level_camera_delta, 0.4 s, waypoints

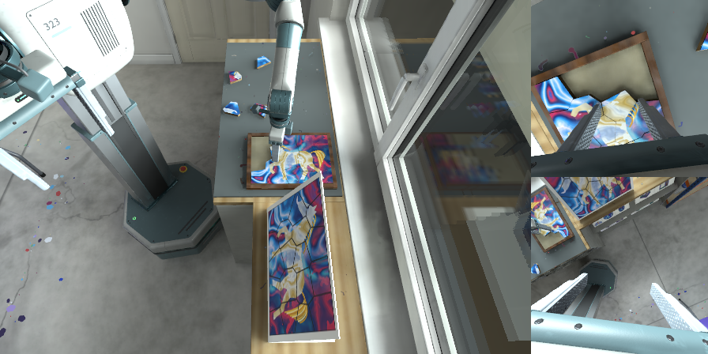R -335 443 300, 0 100 0, -58 0 -81, 128. L 46 963 670, 0 100 0, 21 0 98, 76. Base. Camera 1004, 0 87 50, 100 0 0

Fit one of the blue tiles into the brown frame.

R500500500500500500500 L495477545500483500500 B500500500
